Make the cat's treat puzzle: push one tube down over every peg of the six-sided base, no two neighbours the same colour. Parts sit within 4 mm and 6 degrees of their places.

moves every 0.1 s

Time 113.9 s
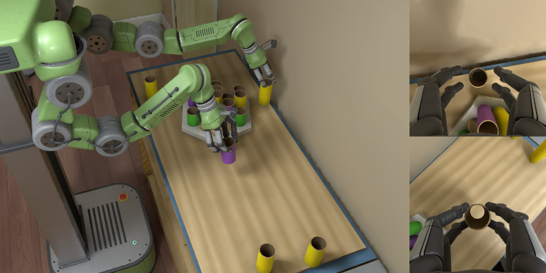C547 R517747474541589481460499408027t518478646i518521646m482523646r482477646e428730465 L557754565547588507514500401056t519536646i518464646m482464647r482537647e451707557

R498491530500482500500
R497492531500482500500
R497493531501482501500
R496492530501482501500
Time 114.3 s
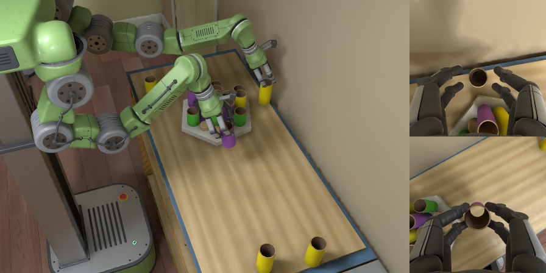C547 R516744486544590491483498401026t518479646i518521646m482522646r482477646e428728467 L557754565547588507514500401056t519536646i518464646m482464647r482537647e451707557

R495493530501482500500
R494494531501482500500
R493495530501483500500
R492496530501482501500
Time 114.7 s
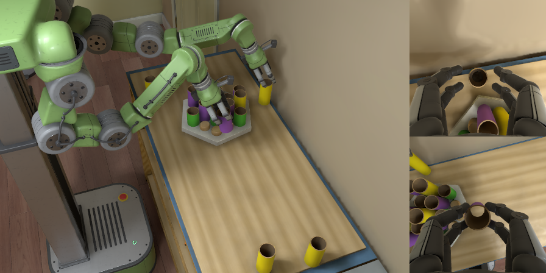C547 R514741502543590505514499401026t518479646i518521646m482522646r482477646e429727469 L557754565547588507514500401056t519536646i518464646m482464647r482537647e451707557

R491497531500482501500
R490499530500483500500
R491504525501485500500
R493509518501489500500
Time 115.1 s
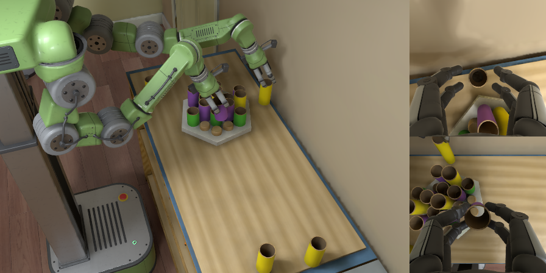C547 R510741515540590516538499408026t518479646i518521646m482522646r482477646e430727471 L557754565547588507514500401056t519536646i518464646m482464647r482537647e451707557

R496511510501494500500
R498510503
R499507500
R499504499
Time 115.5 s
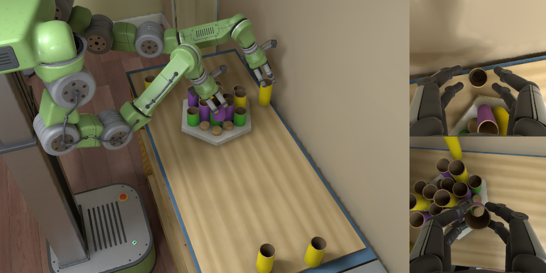C547 R509746517539590519543500410026t518479646i518521646m482522646r482477646e429729471 L557754565547588507514500401056t519536646i518464646m482464647r482537647e451707557

hold
hold
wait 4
R499499499
hold
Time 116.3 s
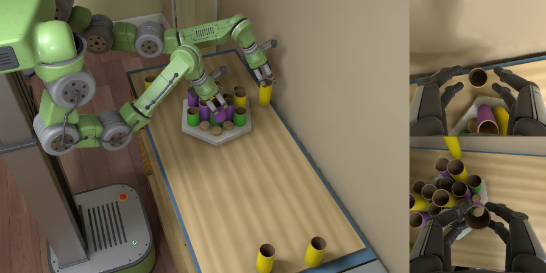C547 R510746517539590519543500410026t518479646i518521646m482522646r482477646e429729471 L557754565547588507514500401056t519536646i518464646m482464647r482537647e451707557

hold
hold
R499498500499500501500
R499495501498500503500
R499494501496500505500
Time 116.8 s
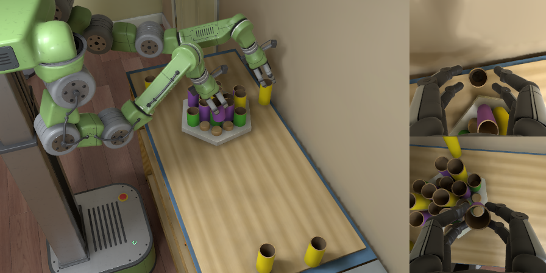C547 R510745517536592517543500410026t518479646i518521646m482522646r482477646e430728471 L557754565547588507514500401056t519536646i518464646m482464647r482537647e451707557

R500493501495500507500
R500494501495500507500
R500496501495500506500
R499502501
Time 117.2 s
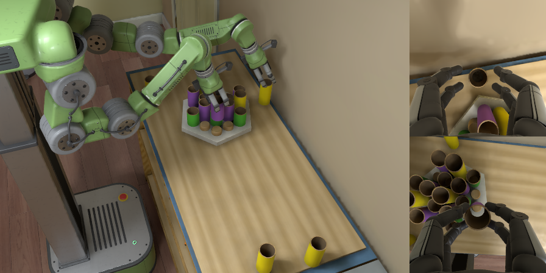C547 R510744517527596510543497410026t518479646i518521646m482522646r482477646e435721475 L557754565547588507514500401056t519536646i518464646m482464647r482537647e451707557

R498506500
R498506499
R499504500
hold
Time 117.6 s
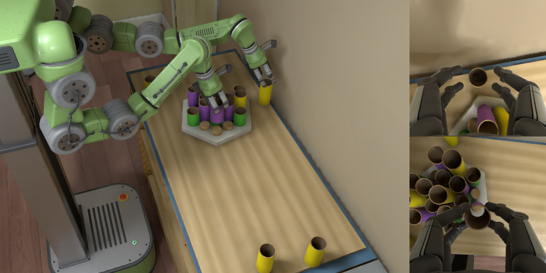C547 R510746517527596509543497410026t518479646i518521646m482522646r482477646e435722475 L557754565547588507514500401056t519536646i518464646m482464647r482537647e451708557

hold
hold
R499502500 L499509500500501500500t500498501i500502501m500503500r500497500
R499506501 L500519499t500495501i500505501m500505500r500495500
R499513501 L500520499500501500500m500505499
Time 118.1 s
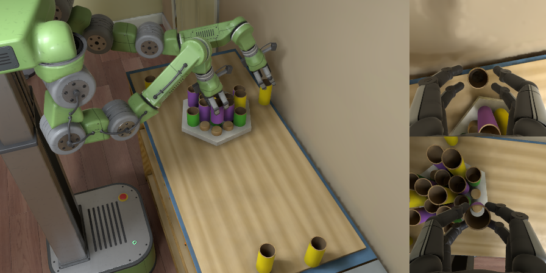C547 R510747518527596510543497410026t518479646i518521646m482522646r482477646e435723475 L557757565546588506513500401054t519535647i518465647m482465647r482536647e451708557

R499520500t500507498i501490497m501492498 L499516500t500494500i500505500m500506500r500495500
R499523500 L498511500t500494500i500506500m500505500r500495500
R499522500501500500500 L498506500t500494500i500506500m500505500r500494500
R499518500 Lt500494500i500506500m500505500r500494500
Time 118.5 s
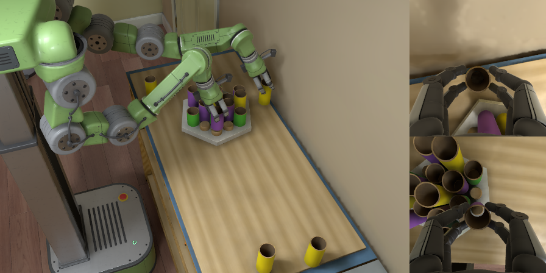C547 R510757518527596510543497410026t519479646i518521646m482522646r482477646e433728474 L558764565546588506513500401038t519527647i518472647m482472647r482529647e451710557

R498515499 Lt500494500i500506500m500505500r500494500
R499513499 Lt500494500i500506500m500505500r500494500
R499512500 Lt500498499i500503499m500502499r500498499
R498512500t499507498i501489496m501491498r501510497 Lt500495497i500508497m500508497r500492497
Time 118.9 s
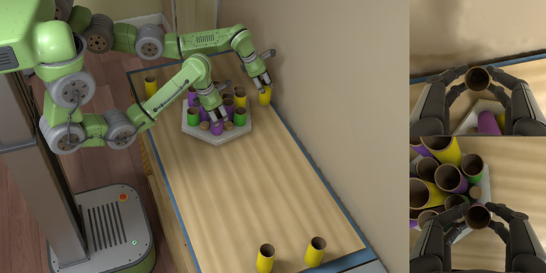C547 R510763518527596510543498410026t519479646i518521646m482522646r482478646e432731473 L557764565546588506513500401031t519522647i518476647m482475647r482525647e451710557

R498512499t499508498i501487496m501489498r501512497 Lt499491496i500514495m500514495r500487495
R498512499t499510497i501486496m501488497r501513496 L500497500t499489497i500516495m500516495r500484495
R498514499i501486495r501513496 L500493500
R498515499t500508498i500486496m500487496 L500487500i500514496
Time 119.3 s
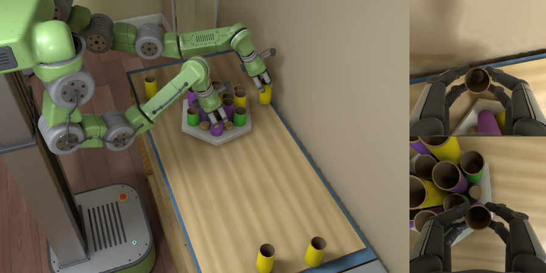C547 R510764518528595511543498410025t518480645i518521646m482522646r482479646e431732472 L557763565547588506513500401026t518520646i518478646m482477646r482523646e451709557

R498514499t500508498 L500482500t500491497
R498508499 L500484500
R499502500 L500488500
R499501500 L500493500
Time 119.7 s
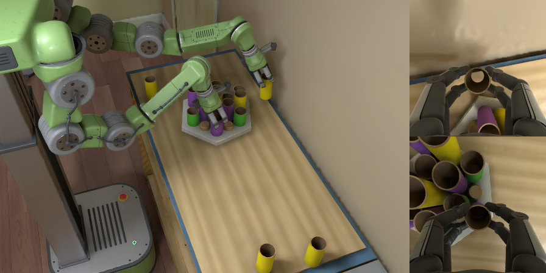C547 R510764518527596511543498410025t519480645i518521646m482522645r482478646e431731472 L557757565546588506513500401026t519520646i518478646m482477646r482523646e451708557

hold
hold
hold
R499501500t500506498i500490497m500490497r500509497
Rt500502499i500496499m500497499r500503499 L499499500
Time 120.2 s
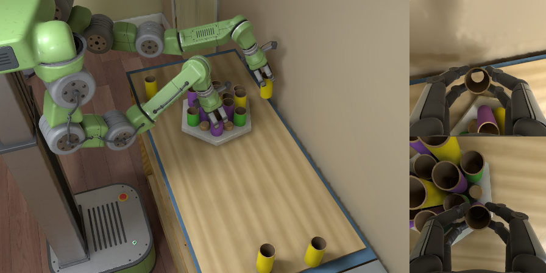C547 R510764518527596511543498410025t519480646i518521646m482522645r482478646e432731473 L558756565546588506513500401026t519520646i518478646m482477646r482523646e451707557

R499500500t500499500i500501500m500501500r500499500 L499496500
R499499500t500499500i500501500m500501500r500499500 L498491500
R499497500t500498500i500502500m500502500r500499500 L494484500500499500500
R499492500t500498500i500502500m500502500r500498500 L490477499500498500500
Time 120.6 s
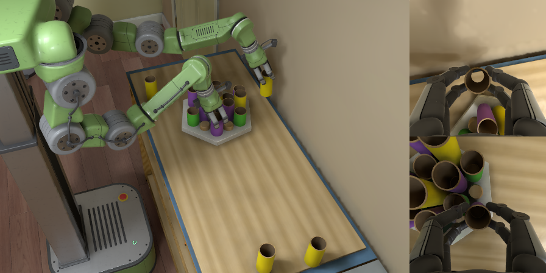C547 R510764518527596510543498410029t519478646i518523646m482524646r482476646e432731473 L557752565546588506513500401026t519520646i518478646m482477646r482523646e451707557

R499481500t500494500i500506500m500506500r500494500 L484472498500496501500
R499472498t499488500i500512500m500513500r500487500 L478471498500495502500
R503473491499502500500t499489501m500511501 L473472498500494502500
R508477482499504499500m500506501r500493501 L471474497500493502500
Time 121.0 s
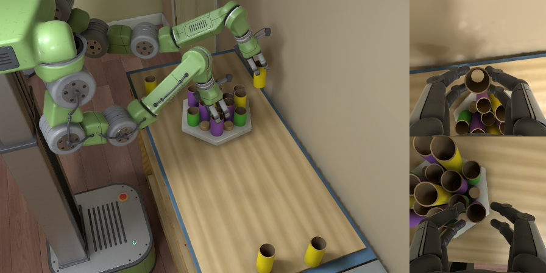C547 R510754516527596510542497409050t518467646i518533646m482535646r482465646e434727473 L548740564545589509520500402026t519520646i518478646m482477646r482523646e447708555

R515483470500507498500i500504500 L469477497500492502500
R521487460501509498500t500499500 L467480496500492502500
R524490455500510498500r500501500 L466484496500492503500
R524492454500510498500 L465487497500491503500
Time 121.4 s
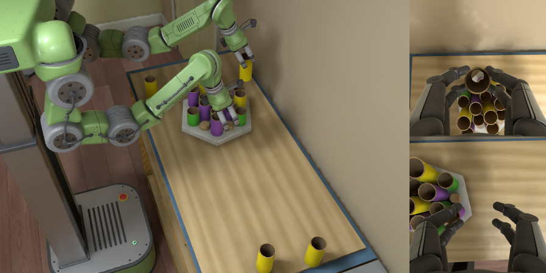C547 R519748500530595507531497405056t518464647i518536646m482536647r482463647e437724470 L534731562541590514531500405026t519520646i518478646m482477646r482523646e439710553

R524493454500510497500 L465493497500491503500
R524494454499511497500 L468499497500492503500
R524495454499511497500 L477506498500494503500
R524496454500510497500 L487512499500497502500
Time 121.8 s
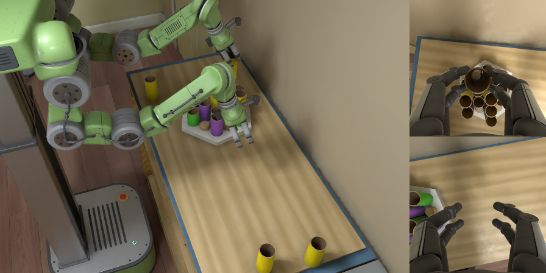C547 R529746482534594503517497402056t518464647i518536646m482536647r482464647e442723466 L522730561538591518541501409026t519520646i518478646m482477646r482523646e432713552

R524497454500510497500 L494513500
R524497454499511497500 L498511500500499501500
R523497455499511497500 L499508500
R523498455500510497500 L499504500
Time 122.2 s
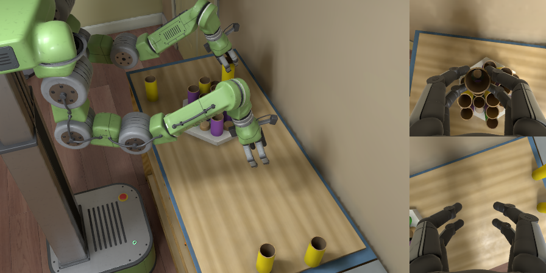C547 R541745461537593497501496400056t518464647i518536646m482536647r482464647e450722460 L520735561536592519543502410026t519520646i518478646m482477646r482523646e430716551

R523498454500510497500 L498501501
R524498454500511497500
R524499455499511497500
R524500455499510497500
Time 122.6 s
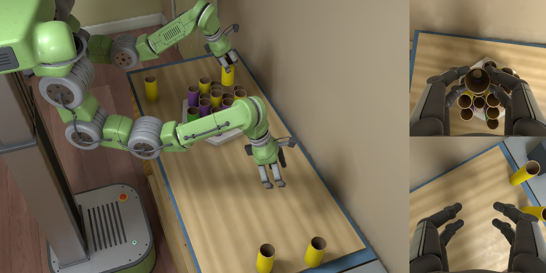C547 R553744438539592491483497401056t518464647i518536646m482536647r482464647e459719453 L520736561536592519543502410026t519520646i518478646m482477646r482523646e430716551

R524500454500510497500
R524500455500510497500
R524501455499510497500
R524503456499510497500
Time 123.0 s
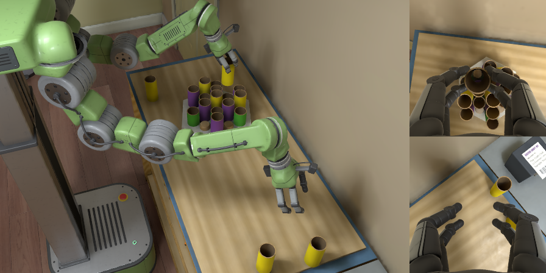C547 R565745417540590485468498405056t518464647i518536646m482536647r482464647e469714445 L520736561536592519543502410026t519520646i518478646m482477646r482523646e430716551

R524505456500511496500
R523507458500510496500
R518510465499508497500
R513512475499506498500
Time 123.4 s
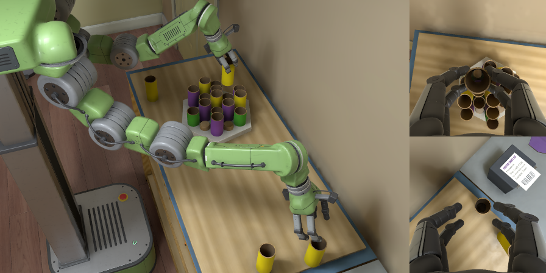C547 R575749398540589479455500411056t518464647i518536646m482536647r482464647e477707437 L520736561536592519543502410026t519520646i518478646m482477646r482523646e430716552

R507512489
R501510499
R498507502
R499503502500500499500
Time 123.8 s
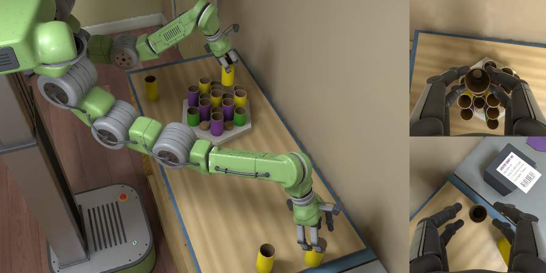C547 R577754395540589478452500412056t518464647i518536646m482536647r482464647e479706435 L520736561535592519543502410026t519520646i518478646m482477646r482523646e430716552

hold
hold
R498499501
R498499501
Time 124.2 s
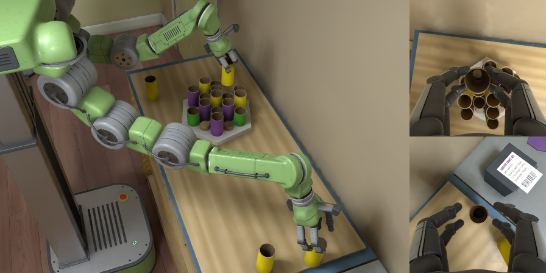C547 R577754395541588478452500412056t518464647i518536646m482536647r482464647e479707435 L520736561535592519543502410026t519520646i518478646m482477646r482523646e430716552

hold
hold
R498498501
R498498502
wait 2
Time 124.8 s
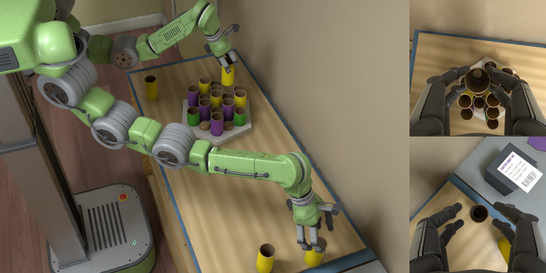C547 R577754396541588478452500412056t518464647i518536646m482536647r482464647e479707436 L520736561535592519543502410026t519520646i518478646m482477646r482523646e430716552

hold
R498508500t500505500i500495501m500495500r500505500 L500502501499500499500
R499518499 L501507501
R499520499t500505500m500495500r500505500 L500518501
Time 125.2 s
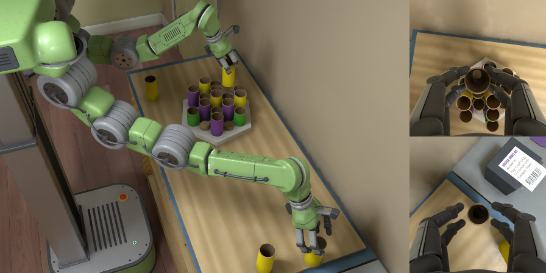C547 R577760395541589478452500412048t518468647i518533647m482533647r482467647e479708435 L521739561536591518543501410026t519520646i518478646m482477646r482523646e430717552

R499515500t500505500i500495500m500495500r500505500 L499529501
R498510501t500505500i500494500m500495500r500506500 L498534501
R498505501t500505500i500494500m500495500r500506500 L498533501
Rt500505500i500494500m500494500r500506500 L498525500
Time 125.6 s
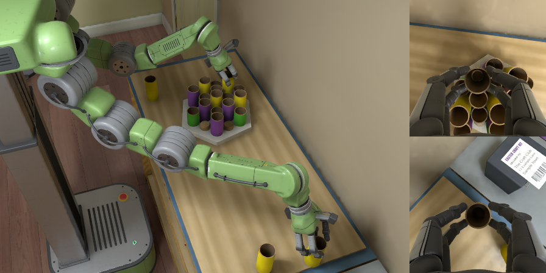C547 R577764395541589478452500412036t518474647i518526647m482527647r482474647e478710435 L521753561536592518543501410026t519520646i518478646m482477646r482523646e427724552

Rt500505500i500494500m500494500r500506500 L499516500
Rt500502500i500494500m500494500r500506500 L499512500
Rt500503499i500495499m500495499r500505499 L498513501
R499496501t500507497i500490496m500490496r500510496 L497516500
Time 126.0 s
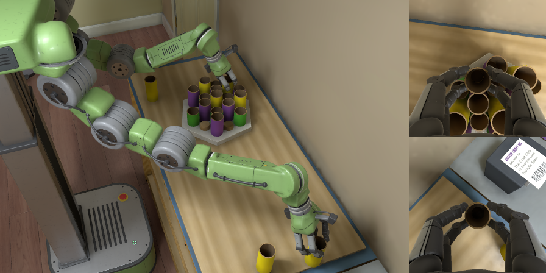C547 R577764395541589478452500412032t518476647i518524647m482524647r482476647e478710435 L521758561536591518543501410025t519520646i518479646m482477646r482523646e425727552

R499493501t500511496i500485494m500485494r500516494 L498515501
R499486501i500485495m500485495 L498511501
R499482501
R500482501 L499505500
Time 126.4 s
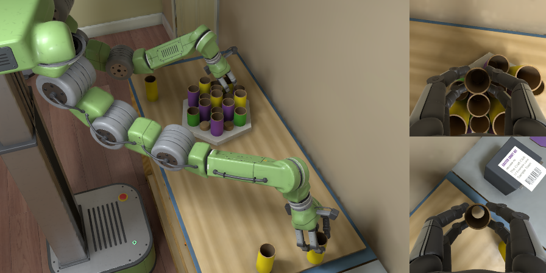C547 R577758395541588478452500412028t519478646i518522646m482523646r482477646e478708435 L521759561537591518543501410025t519520646i518479646m482477646r482523646e425728552

R500487501i500487496 L499501500
R499492501r500515495 L499500501
hold
hold
hold
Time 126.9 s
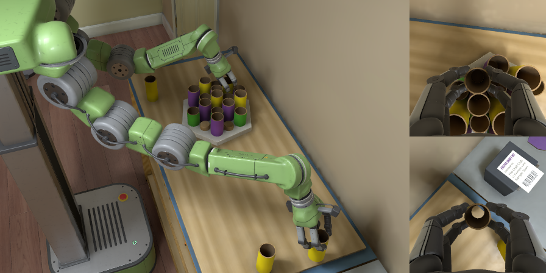C547 R577756395541588478452500412028t519478646i518522646m482523646r482477646e479707435 L521759561536591518543501410025t519520646i518479646m482477646r482523646e425728552

R497494505 Lt500494498i500510497m500511497r500489497
R495488511500498500500 L499500500t500498499i500503499m500504499r500496499
R489484522500495500500 L499499500t500501500i500499500m500499500r500501500
R484482534500493500500 L498498501t500501500i500499500m500499500r500501500
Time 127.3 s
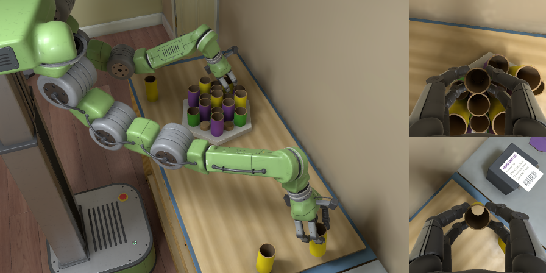C547 R576752398542588479454500411027t519479646i518521646m482522646r482478646e476709438 L521759561536591518543501410027t519520646i518478646m482476646r482524646e425727552

R481482542499492501500 L498496501t500502500i500499500m500499500r500502500
R480483544499491501500 L499492501t500502500i500498500m500498500r500502500
R479486547500490501500 L499484500t500507500i500494500m500494500r500505500
R479487547501490502500 L498477500t500512500i500488500m500487500r500511500
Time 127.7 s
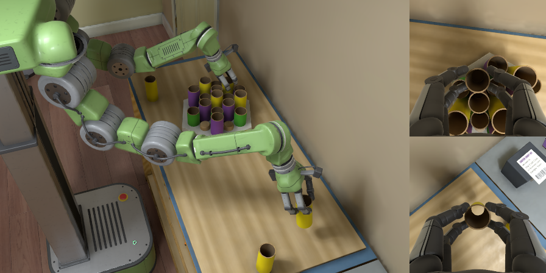C547 R567745419544588484468499405027t519479646i518521646m482522646r482478646e468716446 L521756561536591518543501410034t519525646i518474646m482472646r482527646e426726552

R479488547501490502500 L496476501t499511500m500489500
R479489546500490502500 L493477501500499500500t499507500m500495500r500506500
R479489547500490502500 L482480502500497500500
R479489548500490501500 L470484504500494499500
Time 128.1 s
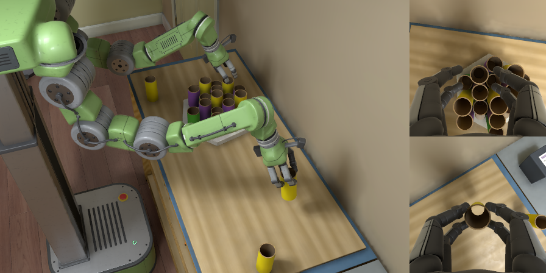C547 R558740439544589491482498402027t519479646i518521646m482522646r482478646e461718453 L517746561536591519545501411055t518536646i518465646m482463646r482536646e425723552

R478490548500490501500 L462488505501492499500
R478490548500490501500 L458492505501492500500
R479491548500490502500 L458495505501492500500
R479492547500490502500 L458497505500491500500
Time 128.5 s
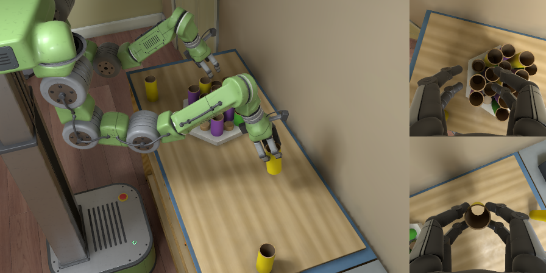C547 R548736460544590497497498400027t519479646i518521646m482522646r482478646e455719461 L500742564535590524555501417055t518536646i518464646m482463646r482536646e412726552

R479492547501490501500 L458499505500491500500
R479493547501490501500 L457500505501491500500
R479493547500490502500 L457501505501491500500
R479493547500490502500 L457502505501492500500
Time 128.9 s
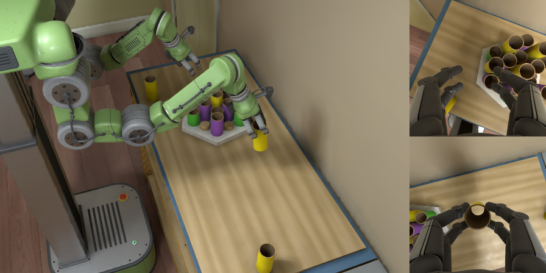C547 R540733481542591503512498401027t519479646i518521646m482522646r482478646e450719467 L482742566533590529566500425055t518536646i518464646m482463646r482536646e397728552

R479494548500490501500 L457503505501492500500
R479495547500490501500 L457505505501491500500
R479496547500490501500 L458506505501491499500
R479497546501490501500 L458508505501491500500
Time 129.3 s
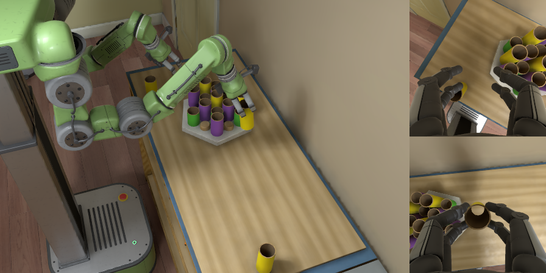C547 R532731499541591508525497403027t519479646i518521646m482522646r482478646e446718473 L466743567531589533573500432055t518536646i518464646m482463646r482536646e380730553

R479499546501490501500 L459510505500491500500
R480500544500490501500 L462513504500492500500
R484505537500492501500 L471515503501494500500
R488510526501494501500 L481517502501496501500
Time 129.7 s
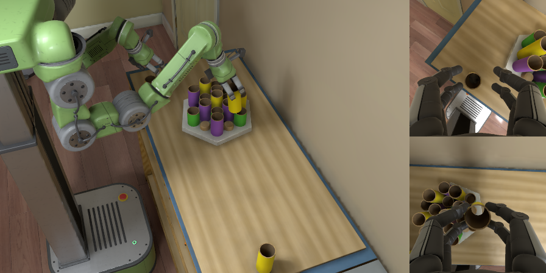C547 R522732521537592514540498408027t519479646i518521646m482522646r482478646e444717479 L448748569528588538581499442055t518536646i518464646m482463646r482536646e365732555

R494511513 L491515501
R498510504 L497512499
R499507499 L499507499500500500500
R499504498 L499504499
